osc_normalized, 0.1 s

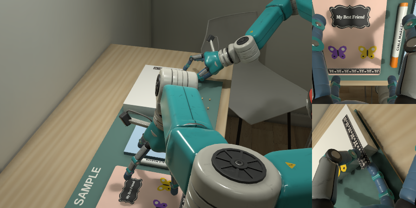R 520 -296 45, 86 8 -50, -50 -4 -86, 18, tips 0 -16 123, 96 0 109, 0 15 123, -96 0 109. L 467 214 84, 17 2 -99, 75 -65 12, 126, tips 0 73 123, 73 0 123, 0 -73 123, -73 0 123. Camera 297 727 625, 26 -78 -57, -95 -32 0

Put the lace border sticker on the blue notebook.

[0.000, 0.000, 0.000, 0.000, 0.000, 0.000, 0.71, 0.000, 0.000, 0.000, 0.000, 0.000, 0.000, 0.000, 0.000, 0.000, 0.000, 0.000, 0.000, 0.000, 0.000, 0.000, 0.000, 0.000, 0.000, -1.00, 0.000, 0.000, 0.000, 0.000, 0.000, 0.000, 0.000, 0.000, 0.000, 0.000, 0.000, 0.000]
